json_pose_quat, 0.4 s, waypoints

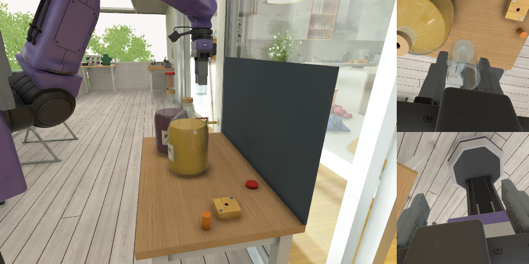R 352 67 435, 0 0 -100, 0 -100 0, 94. L 179 670 380, 1 0 -100, 75 -66 1, 38. Base. Camera 619 62 474, -56 75 -34, 80 60 0
{"right": {"position": [0.352, 0.067, 0.435], "rotation": [0.001, -1.000, 0.000, 0.000], "gripper": 0.094}, "left": {"position": [0.179, 0.670, 0.380], "rotation": [0.003, 0.911, 0.412, 0.002], "gripper": 0.038}, "base": [0.000, 0.000, 0.000]}

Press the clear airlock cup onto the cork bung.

{"right": {"position": [0.353, 0.067, 0.435]}, "left": {"position": [0.089, 0.719, 0.408], "rotation": [0.001, 0.911, 0.412, 0.000], "gripper": 0.028}}
